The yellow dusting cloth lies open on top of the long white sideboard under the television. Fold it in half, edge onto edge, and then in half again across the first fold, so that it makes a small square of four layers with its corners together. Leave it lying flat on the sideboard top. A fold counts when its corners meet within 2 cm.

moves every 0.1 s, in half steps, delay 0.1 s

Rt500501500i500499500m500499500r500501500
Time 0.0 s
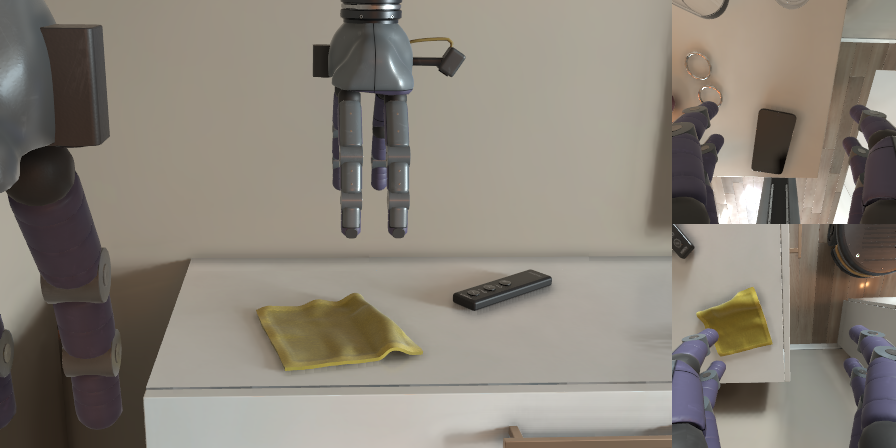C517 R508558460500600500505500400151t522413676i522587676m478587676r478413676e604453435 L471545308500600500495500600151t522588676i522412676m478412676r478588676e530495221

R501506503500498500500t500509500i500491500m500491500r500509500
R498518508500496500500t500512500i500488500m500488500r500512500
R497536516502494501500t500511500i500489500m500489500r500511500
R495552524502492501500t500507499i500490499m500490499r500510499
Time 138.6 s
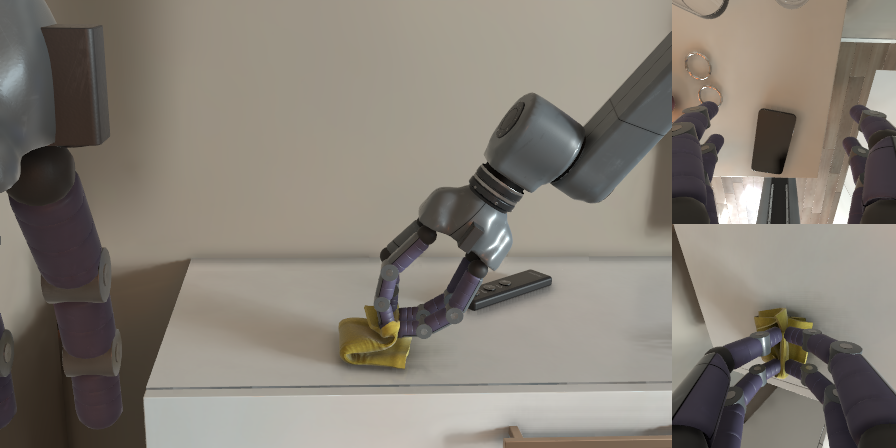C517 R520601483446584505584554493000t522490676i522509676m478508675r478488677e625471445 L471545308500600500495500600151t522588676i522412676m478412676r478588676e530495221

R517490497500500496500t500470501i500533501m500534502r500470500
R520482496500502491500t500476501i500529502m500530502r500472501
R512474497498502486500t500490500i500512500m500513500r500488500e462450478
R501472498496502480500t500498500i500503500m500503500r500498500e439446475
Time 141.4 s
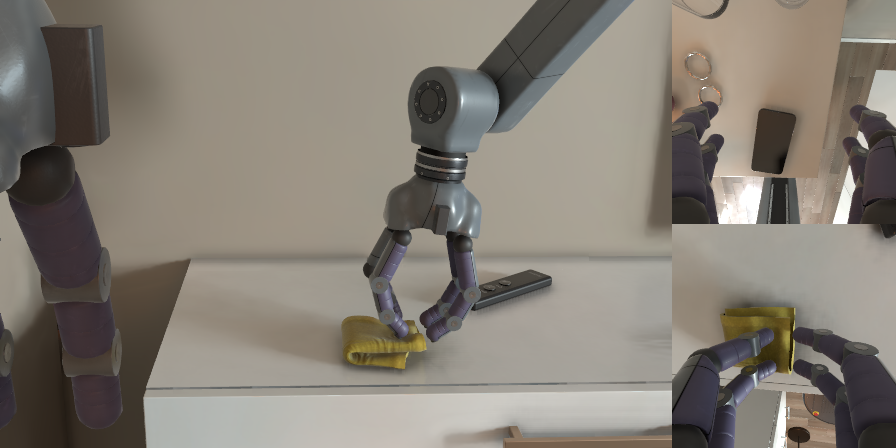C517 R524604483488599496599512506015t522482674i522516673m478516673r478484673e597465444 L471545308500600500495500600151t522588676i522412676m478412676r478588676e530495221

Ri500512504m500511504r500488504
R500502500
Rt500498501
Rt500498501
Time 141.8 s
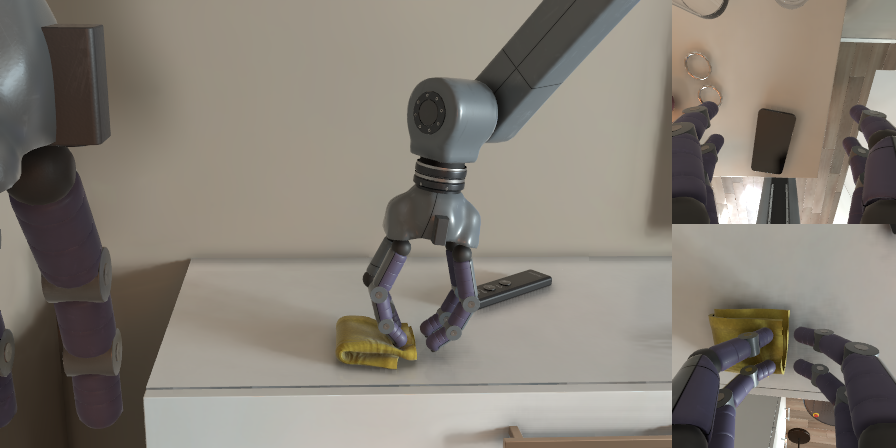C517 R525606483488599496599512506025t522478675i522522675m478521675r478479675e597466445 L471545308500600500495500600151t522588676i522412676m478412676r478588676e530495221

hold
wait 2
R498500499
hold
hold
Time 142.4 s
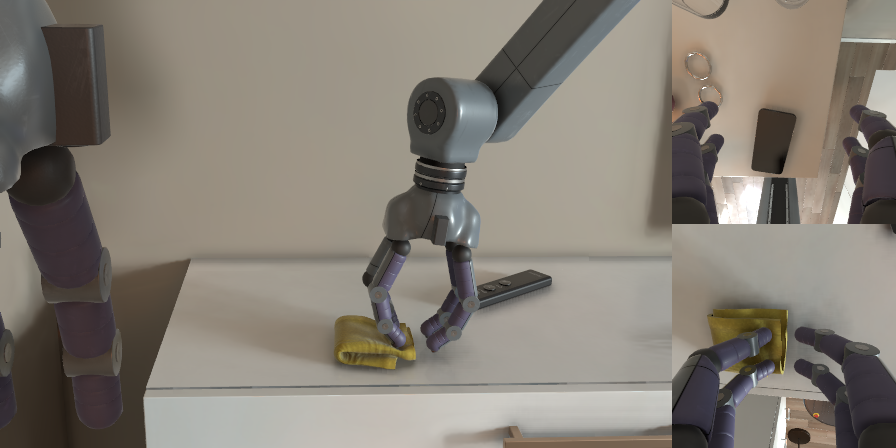C517 R524606483488599496599512506026t522477676i522522676m478522676r478478676e597466445 L471545308500600500495500600151t522588676i522412676m478412676r478588676e530495221

hold
R498490499
R496480498
R490482498501500503500t500500499
R483490499501500507500
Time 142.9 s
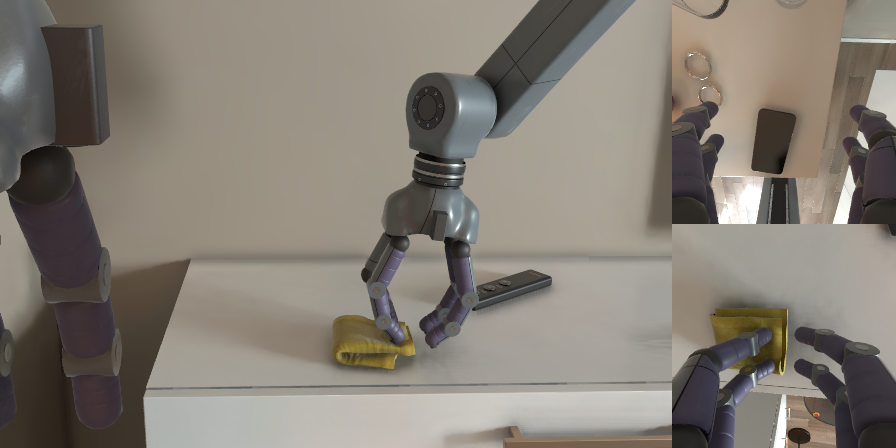C517 R524604483488599496599512506027t522477676i522522676m478522676r478478676e597465444 L471545308500600500495500600151t522588676i522412676m478412676r478588676e530495221

R487504498
R496514500t500501500
R500516500
R500514500
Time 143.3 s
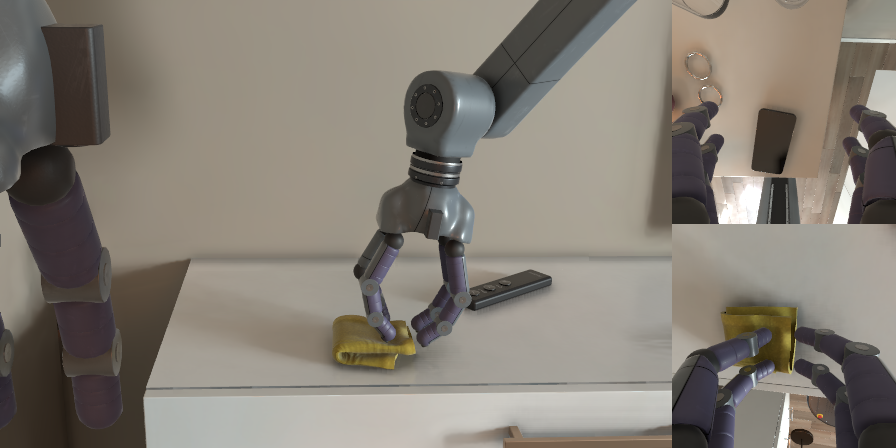C517 R521604483485599496599515506026t522477675i522522676m478522676r478478676e597466445 L471545308500600500495500600151t522588676i522412676m478412676r478588676e530495221

hold
hold
hold
hold
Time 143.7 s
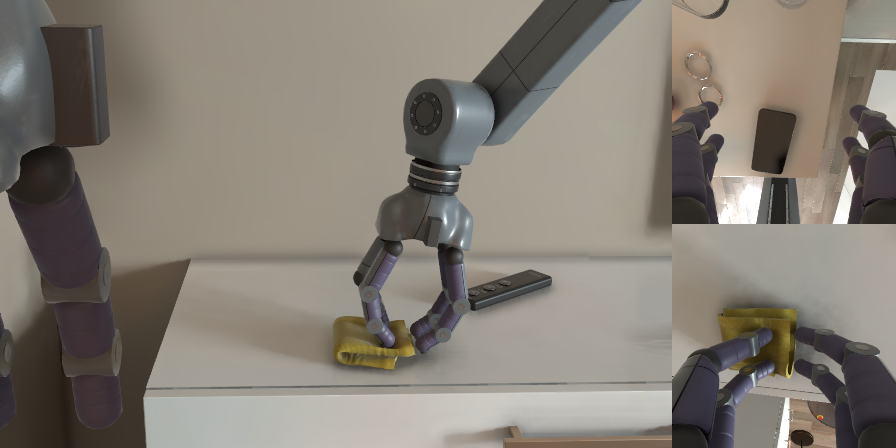C517 R521606483485599496599515506026t522478676i522522676m478522676r478478676e597467445 L471545308500600500495500600151t522588676i522412676m478412676r478588676e530495221

R500502500499500502500t500504500i500496500m500496500r500504500
R498502499499500506500
Rt500504500i500495500m500496500r500504500
R498500499t500504500i500495500m500496500r500504500
Rt500504500i500495500m500496500r500505500
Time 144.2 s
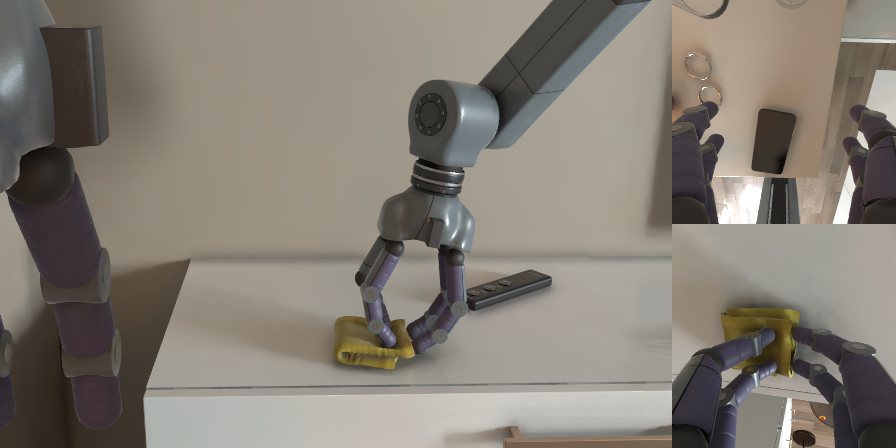C517 R521606483482598496598518506019t522481676i522519676m478518676r478481676e599468446 L471545308500600500495500600151t522588676i522412676m478412676r478588676e530495221

R496500500t500504500i500495500m500496500
Rt500505500i500495500m500496500r500505500
R498498499i500495500m500496500r500505500
R498498499t500505500i500494500m500496500r500505500
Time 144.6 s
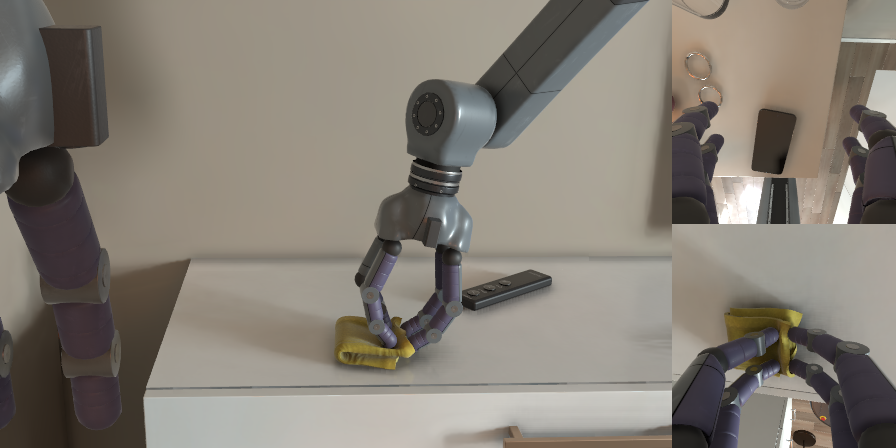C517 R520606483482598496598518506010t522485676i522514676m478514676r478485676e599468446 L471545308500600500495500600151t522588676i522412676m478412676r478588676e530495221

R497500501t500505500i500494499m500495500r500505500
Rt500506500i500493499m500495500r500506500
Rt500502500i500491499m500495500r500506500
Rt500501499i500496498m500493499r500507499
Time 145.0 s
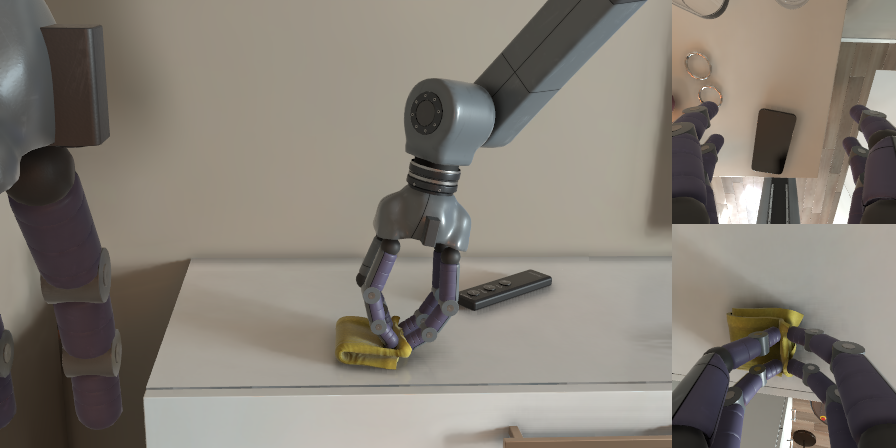C517 R520606483482598496598518506005t522489677i522513678m478511677r478489677e598468446 L471545308500600500495500600151t522588676i522412676m478412676r478588676e530495221

R498498499501500498500m500492499r500509499
R495484497504500491500t500509496i500487494m500489495r500512494
R490468498508502484500t500519491i500472486m500475486r500526485
R479454497506506478500t500528486i500459477m500462476r500539475
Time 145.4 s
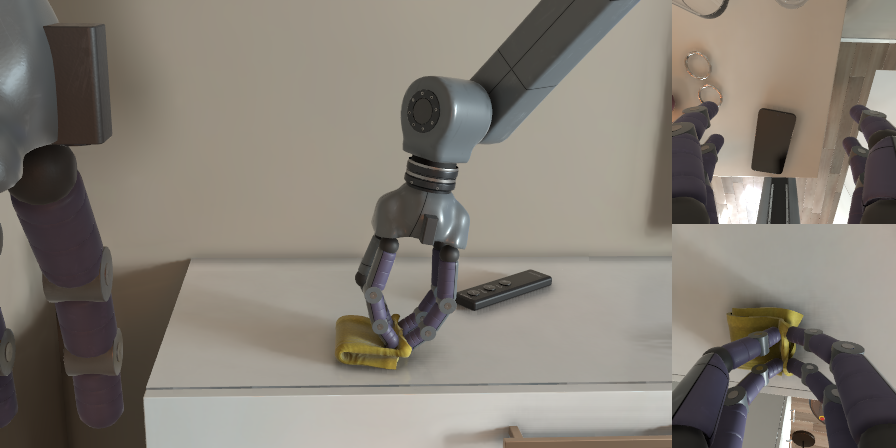C517 R519604483485599497599515506003t522489676i522511677m478511678r478490679e596466445 L471545308500600500495500600151t522588676i522412676m478412676r478588676e530495221

R467446495503508479500t500529483i500456472m500458473r500542472e434470466
R449450496500512487500t500529484e442482473
R435462498500514496500e451500486
R420482502500516500500e448518493
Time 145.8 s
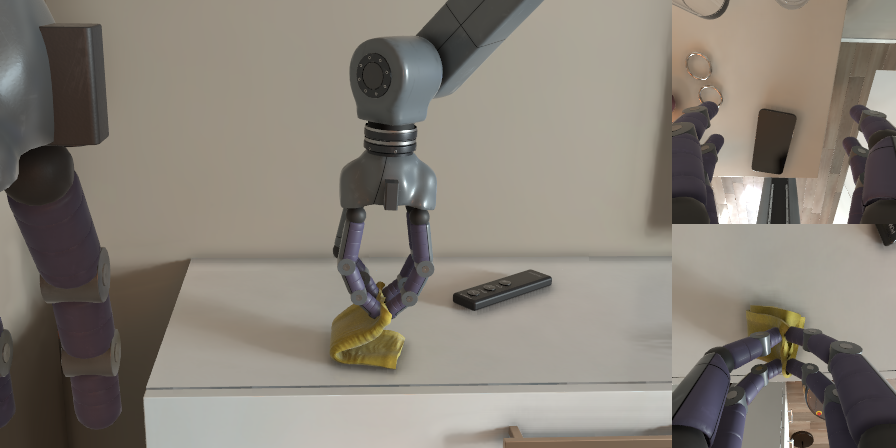C517 R512594482498600501600502500000t522491676i522510677m478510677r478491677e583460438 L471545308500600500495500600151t522588676i522412676m478412676r478588676e530495221

R412498504500516500500m500459474e436532499
R416516504499512497500e434548504
R424528506498510495500e439564511
R444536507498506490500e442566506
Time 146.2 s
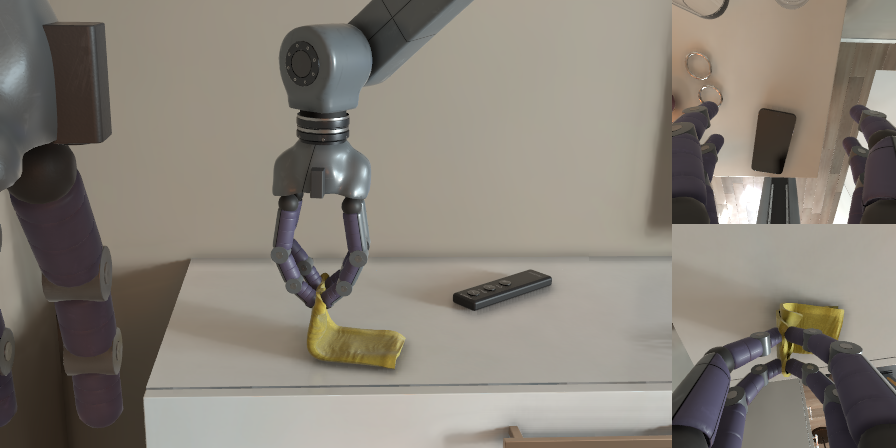C517 R494593483500600501599500489000t522491676i522510677m478510677r478491677e570467437 L471545308500600500495500600151t522588676i522412676m478412676r478588676e530495221

R462532506500502491500e445554498
R479520501500500496500
R494504499
hold
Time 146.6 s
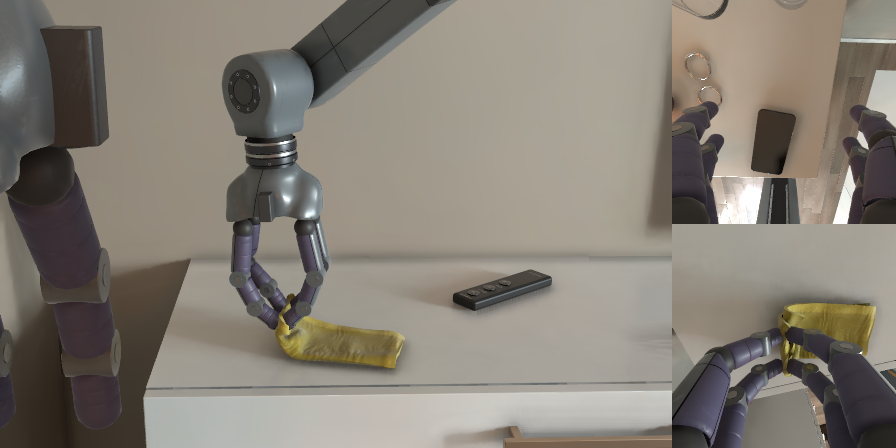C517 R485600484507600499599492487000t522491676i522510677m478510677r478491677e559479437 L470545308500600500495500600151t522588676i522412676m478412676r478588676e530495221

hold
hold
hold
R512482499502500510500e521468499
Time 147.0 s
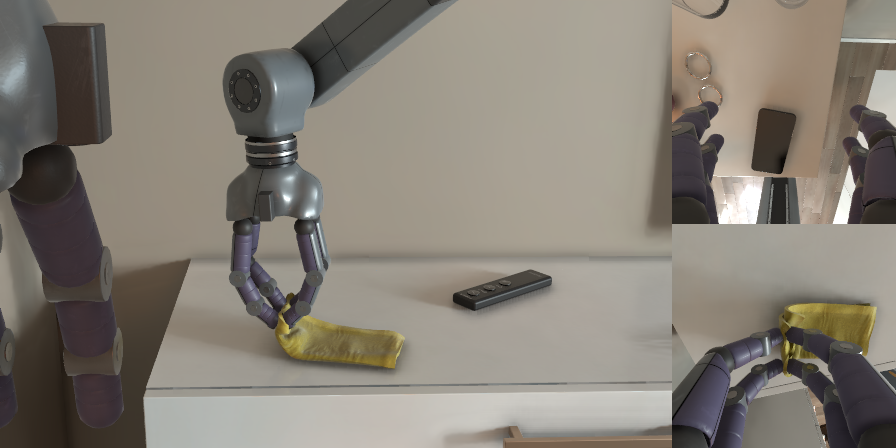C517 R485599484507600499599493487000t522491676i522510677m478510677r478491677e559479438 L471545308500600500495500600151t522588676i522412676m478412676r478588676e530495221

R523462498502500519500e545438495
R535458497502502523500e560432495
R544470496504502524500e569438495
R546480495503500526500e575446496
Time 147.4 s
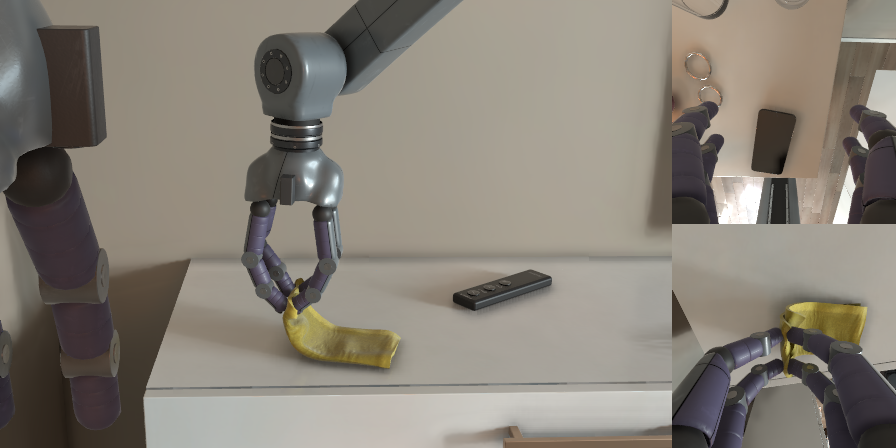C517 R489593484495600501599505486000t522491676i522510677m478510677r478491677e568468437 L471545308500600500495500600151t522588676i522412676m478412676r478588676e530495221

R551486495503500526500e581452497
R561492493504500529500e589462500
R566506492504500529500e592478506
R566518492503500526500e592496515
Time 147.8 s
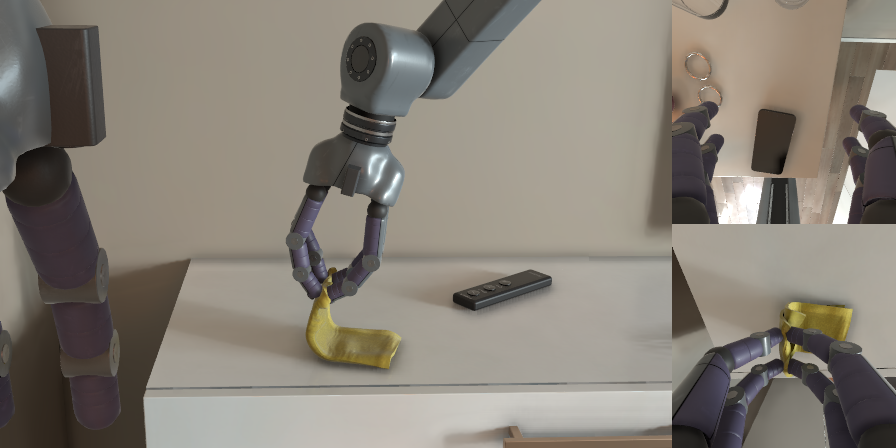C517 R499590483474596504596527487000t522491676i522510677m478510677r478491677e586457436 L470545308500600500495500600151t522588676i522412676m478412676r478588676e530495221

R559530493503500521500i500457473e593516524
R550540493502500519500e590534529
R539544492502500514500e573542528
R531542495502500510500e557544525
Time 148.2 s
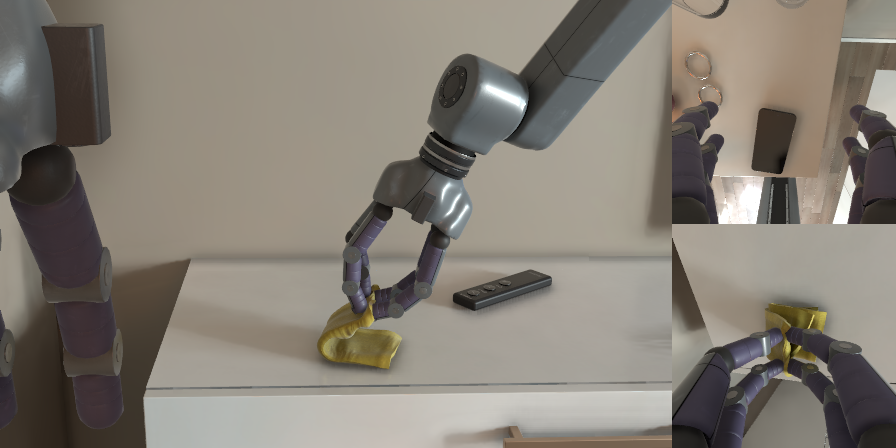C517 R512596481457590506589544488000t522490676i522510677m478510676r478491677e607460441 L471545308500600500495500600151t522588676i522412676m478412676r478588676e530495221

R518528495501500507500e533530515
R506512496e511512505
Re500502500
R500500500
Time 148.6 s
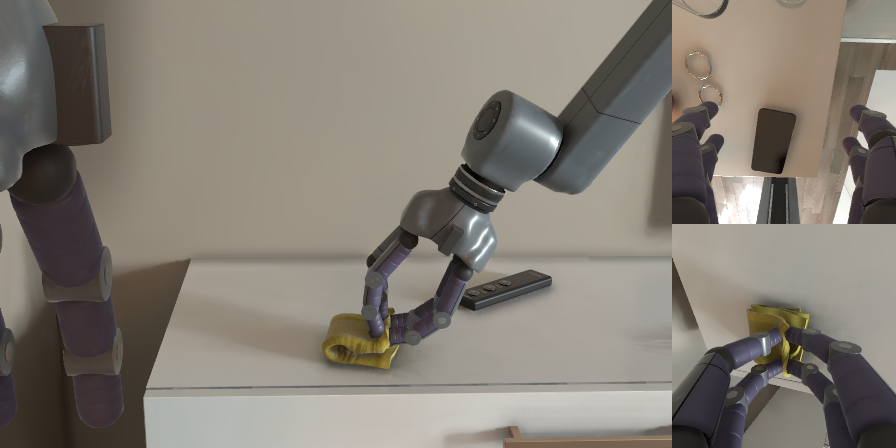C517 R516602480452587507587549488000t522490676i522509677m478510676r478491677e615467445 L471545308500600500495500600151t522588676i522412676m478412676r478588676e530495221

hold
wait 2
R502498501
hold
hold
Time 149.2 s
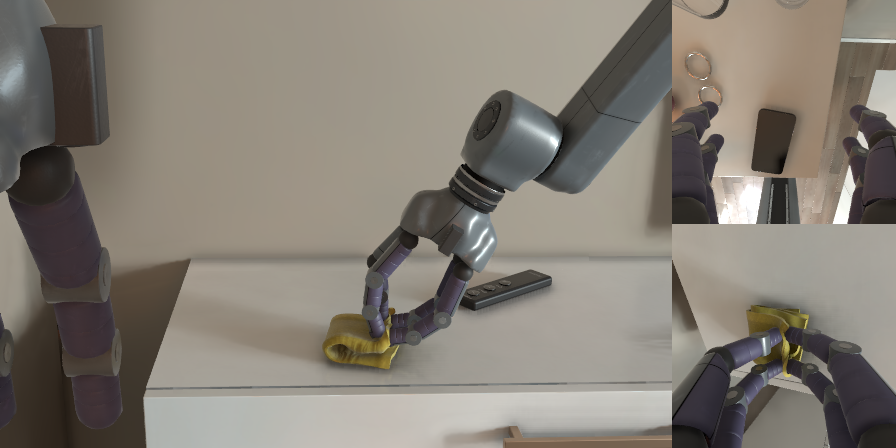C517 R517602480452587507587548488000t522490676i522509677m478510676r478491677e615467445 L471545308500600500495500600151t522588676i522412676m478412676r478588676e530495221

R499496502500496500500
R497492505500490500500
R497498507500488500500
R497506507500490500500
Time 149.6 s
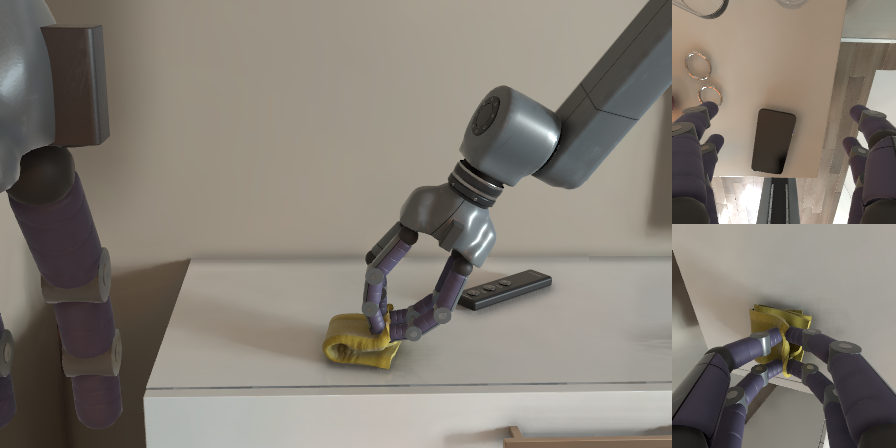C517 R516601481452587505587548493000t522490676i522509677m478510676r478491677e616467445 L471545308500600500495500600151t522588676i522412676m478412676r478588676e530495221

hold
hold
hold
hold
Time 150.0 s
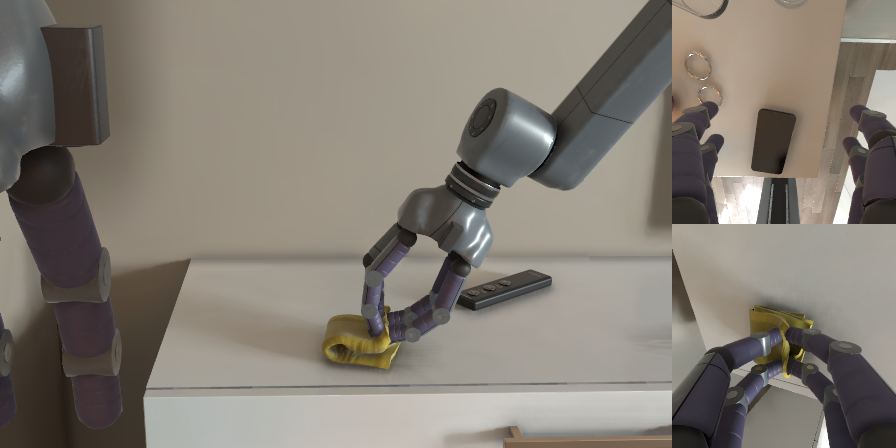C517 R516602482452588503587548496000t522490676i522509677m478510676r478491677e616469446 L471545308500600500495500600151t522588676i522412676m478412676r478588676e530495221

hold
R500498500t500524486i500463477m500465478r500536477
R502496501t500503495i500488491m500490492r500511491
R503494499t500479499i500519498m500520499r500480498
R505492498t500470501i500532500m500531501r500469500
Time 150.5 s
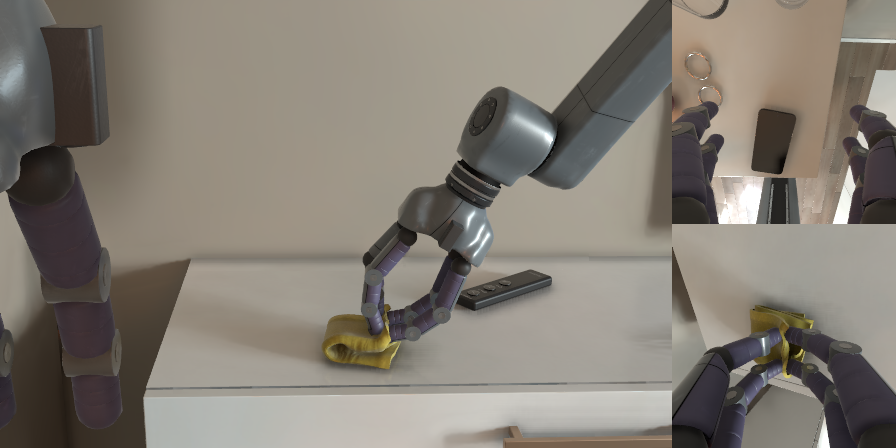C517 R516602482452588503587548495001t522489676i522509676m478510676r478490676e616468445 L471545308500600500495500600151t522588676i522412676m478412676r478588676e530495221

R507484499499500497500t501469501i500536501m500534502r500465501
R511476501499500493500t500486501i500519501m500518501r500482501
R509466500498502486500t500498500i500506500m500505500r500495500
R503456499499504479500i500499500
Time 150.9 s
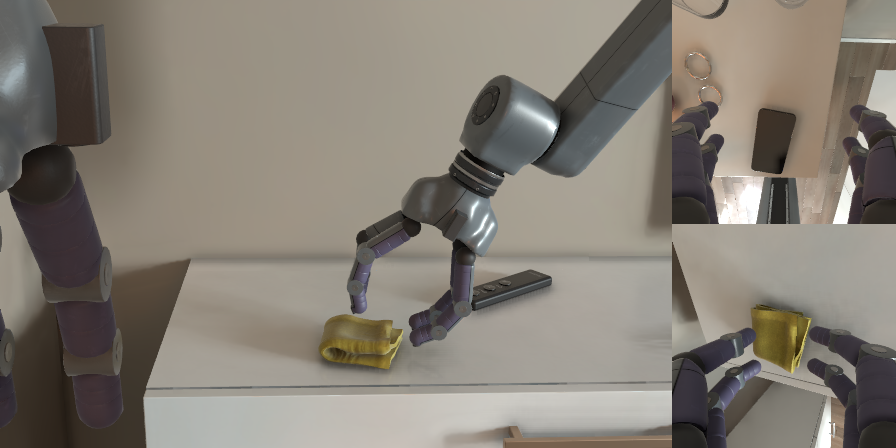C517 R518598482454589503589546495065t522457676i522542676m478541676r478458676e615464443 L471545308500600500495500600151t522588676i522412676m478412676r478588676e530495221

R489456499497504474500e418442459
R479460499497504470500e408458461
R473462501498504468500e405468462
R473462501497506470500e413480465
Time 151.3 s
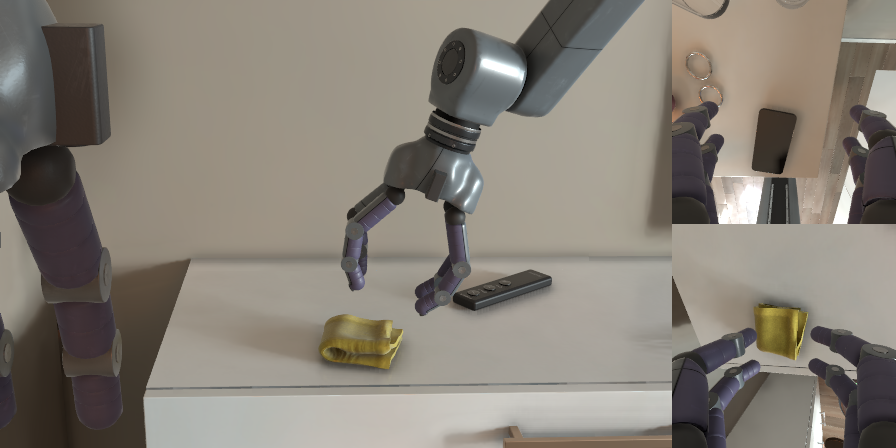C517 R517589482471596503595529491063t522459676i522541676m478541676r478459676e598452434 L471545308500600500495500600151t522588676i522412676m478412676r478588676e530495221

R474466499496506471500e430492475
R479470499496504476500e449504487
R486476502497502483500e468506494
R492484503499502488500e481506498
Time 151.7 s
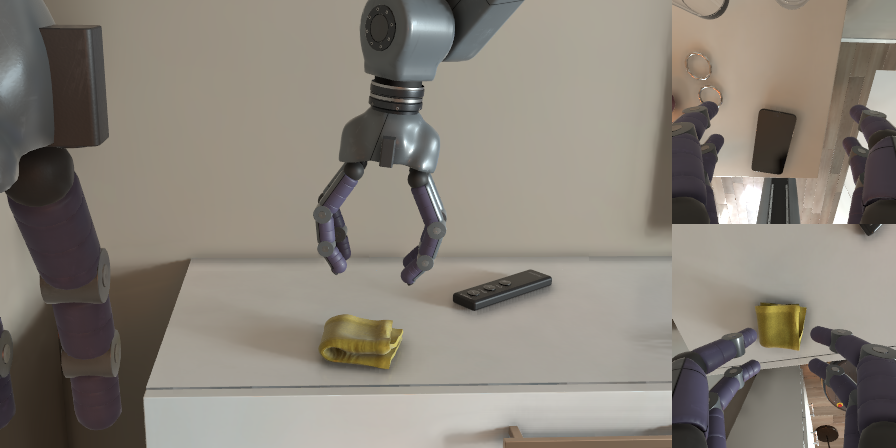C517 R512582481493600501599507487063t522459676i522541676m478541676r478459676e583450429 L470545308500600500495500600151t522588676i522412676m478412676r478588676e530495221

R496492500e491504500
Re497502501
hold
hold
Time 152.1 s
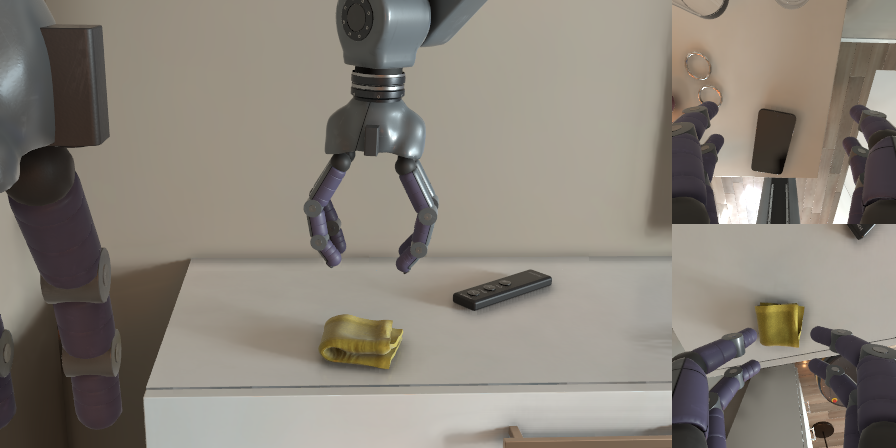C517 R511580482498600500599502486063t522459676i522541676m478541676r478459676e580451428 L471545308500600500495500600151t522588676i522412676m478412676r478588676e530495221

R510508489e514500507
R522518477e529502514
R533530463e545506521
R541540451e556512527
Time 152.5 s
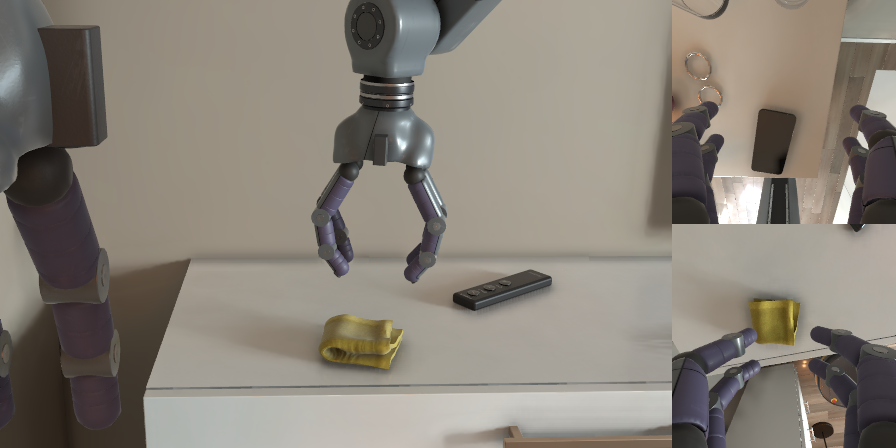C517 R514583478498600501599502486063t522459676i522541676m478541676r478459676e583451430 L470545308500600500495500600151t522588676i522412676m478412676r478588676e530495221

R545546446e552514525
R543548447e533508515
R528550465e504510511
R513550482e487518514
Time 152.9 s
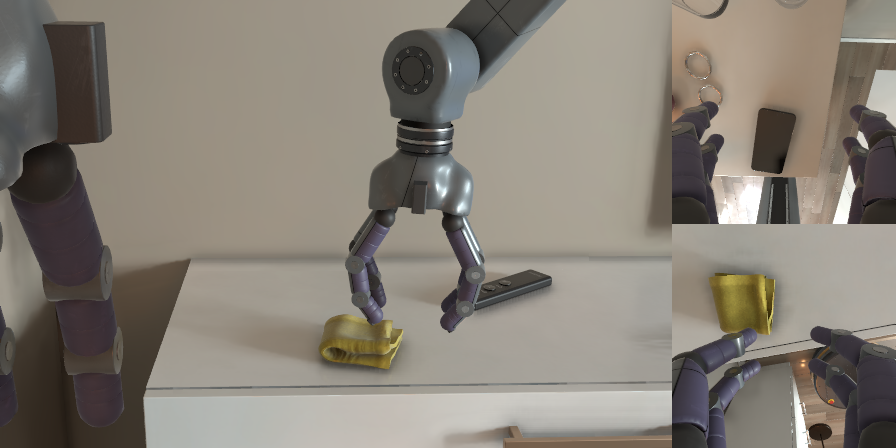C517 R523593467498600501599502486063t522459676i522541676m478541676r478459676e594453434 L471544308500600500495500600151t522588676i522412676m478412676r478588676e530495221

R504544495
R500536500
R500528500
R500522500
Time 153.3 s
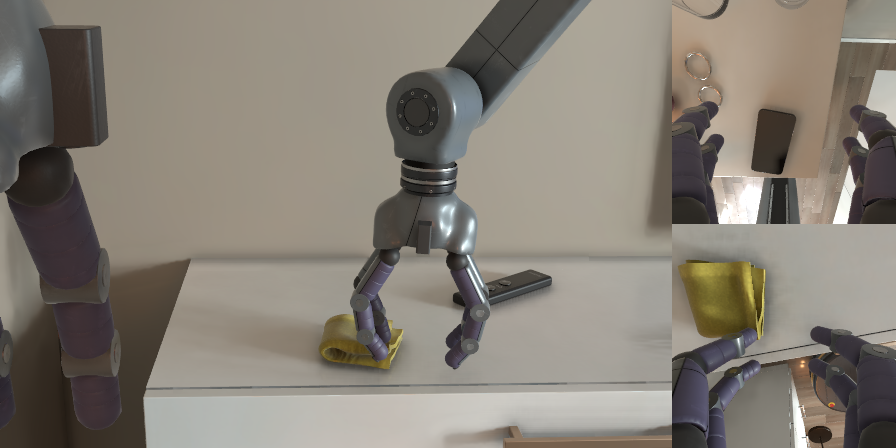C517 R524603466498600500599502486063t522459676i522541676m478541676r478459676e591457437 L470545308500600500495500600151t522588676i522412676m478412676r478588676e530495221

R500512500
R500502500
R500484500
R500464500
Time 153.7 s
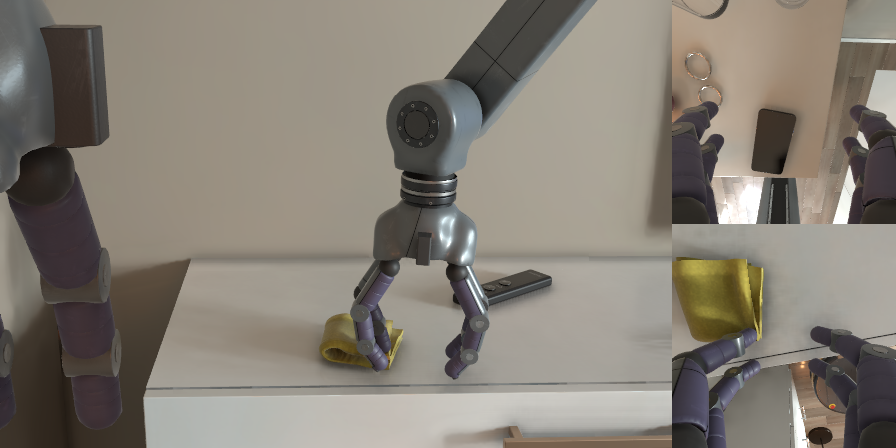C517 R524605466498600500599502486062t522459676i522541676m478541676r478459676e590459439 L471545308500600500495500600151t522588676i522412676m478412676r478588676e530495221

R498440504
R497424507
R492418516e540482490
R489422523e552502507
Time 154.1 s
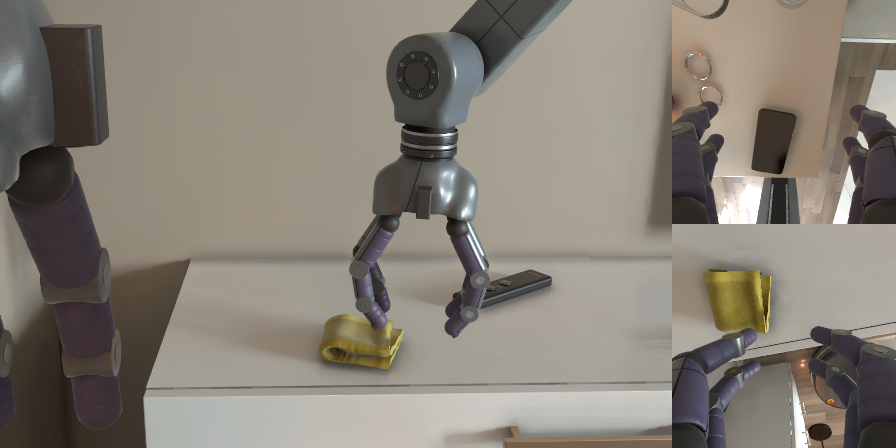C517 R523590467498600501599502486062t522459676i522541676m478541676r478459676e595453435 L471545308500600500495500600151t522588676i522412676m478412676r478588676e530495221

R490440522e536508508
R493462514e513500500
R497482505e501498498
R498494499e498500499
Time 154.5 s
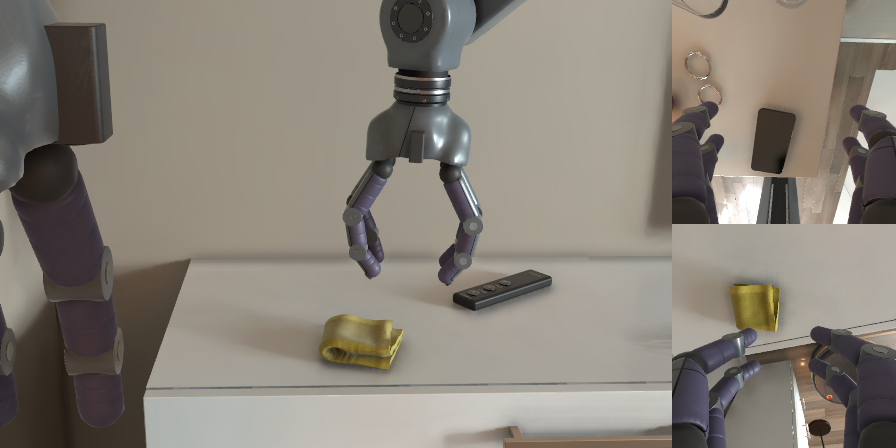C517 R521579471498600501599502486062t522459676i522541676m478541676r478459676e603453435 L471545308500600500495500600151t522588676i522412676m478412676r478588676e530495221

Re497502501
hold
hold
hold
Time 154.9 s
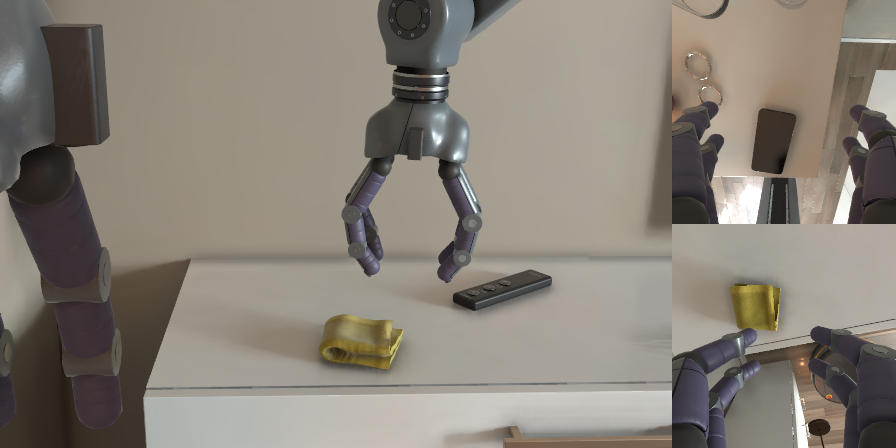C517 R521579471498600500599502486062t522459676i522541676m478541676r478459676e603453435 L471545308500600500495500600151t522588676i522412676m478412676r478588676e530495221

hold
hold
hold
hold
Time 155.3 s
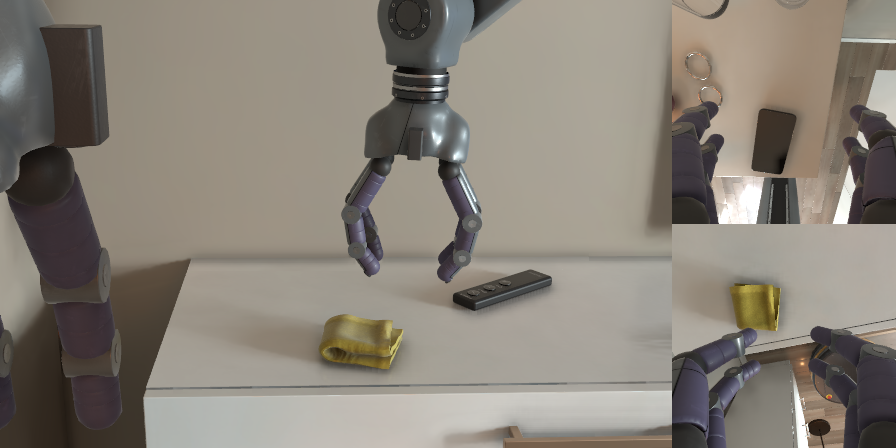C517 R521579471498600500599502486062t522459676i522541676m478541676r478459676e603453435 L471545308500600500495500600151t522588676i522412676m478412676r478588676e530495221

hold
hold
hold
hold
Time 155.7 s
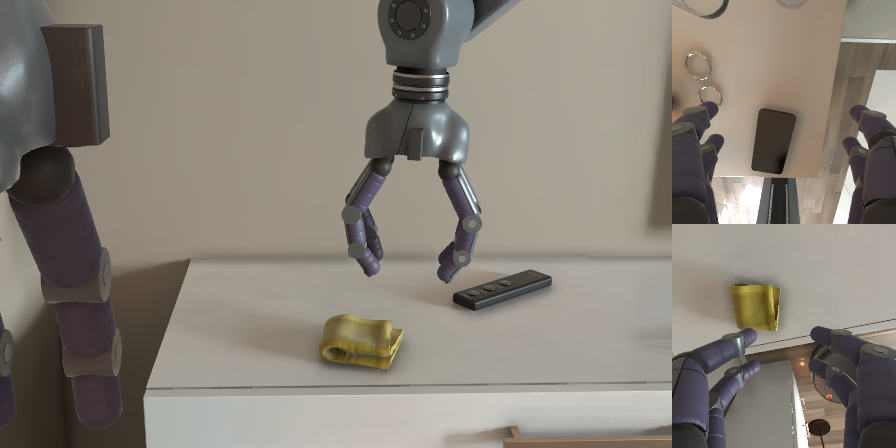C517 R521579471498600500599502486062t522459676i522541676m478541676r478459676e603453435 L471545308500600500495500600151t522588676i522412676m478412676r478588676e530495221

done
